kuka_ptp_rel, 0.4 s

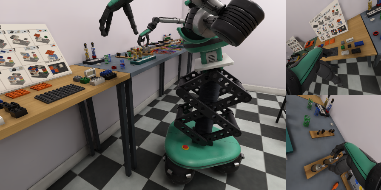R joints 133 89 -114 118 88 -57 7, 506 -327 881, 0 0 -100, 92 39 0, 31, tips 15 24 124, 23 69 125, 6 70 125, -10 40 66, -22 39 60. L joints 120 114 -68 130 92 -89 27, 362 431 1021, -1 -1 -100, -98 -19 1, 96, tips 15 12 123, 21 -106 124, 4 -106 125, -13 -107 122, -28 -104 102. Torso joints 148. Base. Camera 90 1010 1042, 28 -87 -41, -95 -30 -3

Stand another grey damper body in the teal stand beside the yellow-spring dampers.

R: PTP_REL {A1 -1.29, A2 0.01, A3 -0.61, A4 0.01, A5 -0.97, A6 1.66, A7 0.12}
R: GRIP(20.7)
R: SET_thumb({thumb_x 0.4, thumb_y 6.3, thumb_z -0.2})
R: SET_index({index_x 0.0, index_y -5.3, index_z 0.0})
R: SET_middle({middle_x 0.0, middle_y -6.1, middle_z -0.6})
